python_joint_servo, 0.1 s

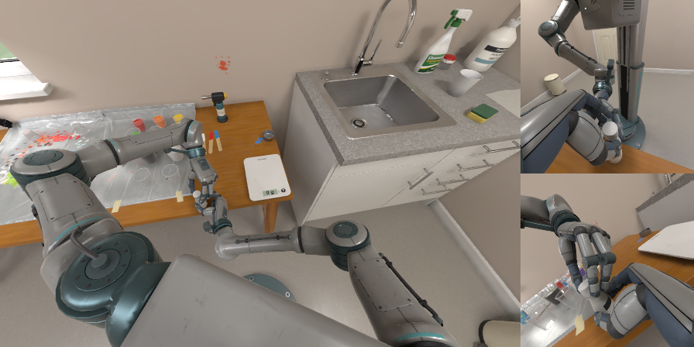R joints 57 -12 59 82 -49 70 -10, 330 349 809, 7 95 -29, 100 -7 1, 28, tips 16 23 122, 22 65 123, 7 66 122, -8 29 64, -17 31 57. L joints 76 78 82 95 81 120 55, 326 349 857, -48 16 -86, 31 95 0, 40, tips 15 -20 122, 23 -75 123, 6 -75 123, -9 -31 79, -18 -32 70. Torso joints 811. Camera 116 26 1455, 52 21 -83, 37 -93 0
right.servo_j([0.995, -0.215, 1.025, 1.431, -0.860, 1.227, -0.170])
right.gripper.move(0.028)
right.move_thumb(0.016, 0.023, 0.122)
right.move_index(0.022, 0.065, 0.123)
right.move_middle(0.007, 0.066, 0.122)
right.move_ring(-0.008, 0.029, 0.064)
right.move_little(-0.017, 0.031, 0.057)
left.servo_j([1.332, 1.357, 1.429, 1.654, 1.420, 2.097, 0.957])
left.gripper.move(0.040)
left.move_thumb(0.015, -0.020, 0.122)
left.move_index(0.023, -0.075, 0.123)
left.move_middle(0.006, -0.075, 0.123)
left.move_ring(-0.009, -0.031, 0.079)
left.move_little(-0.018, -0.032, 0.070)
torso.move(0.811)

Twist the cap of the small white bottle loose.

right.servo_j([0.991, -0.216, 1.021, 1.426, -0.857, 1.223, -0.169])
right.gripper.move(0.013)
right.move_thumb(0.019, 0.066, 0.101)
right.move_index(0.020, 0.041, 0.115)
right.move_middle(0.005, 0.046, 0.113)
right.move_ring(-0.008, 0.029, 0.063)
right.move_little(-0.017, 0.031, 0.058)
left.servo_j([1.336, 1.348, 1.428, 1.637, 1.417, 2.106, 0.947])
left.gripper.move(0.030)
left.move_thumb(0.015, -0.027, 0.122)
left.move_index(0.023, -0.073, 0.123)
left.move_middle(0.006, -0.070, 0.123)
left.move_ring(-0.009, -0.031, 0.077)
left.move_little(-0.018, -0.032, 0.071)
